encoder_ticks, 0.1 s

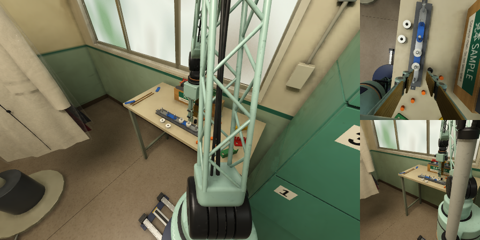R joints 52 23 132 0 26 -52, 365 -422 99, 1 0 -100, 0 -100 0, 45. Torso joints 80. Base. Camera 31 145 665, 45 -58 -68, -79 -61 0
2636,2305,3545,2052,2339,1459,45,80,0,0,2048

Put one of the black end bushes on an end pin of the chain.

2695,2308,3527,2044,2358,1408,39,80,0,0,2048
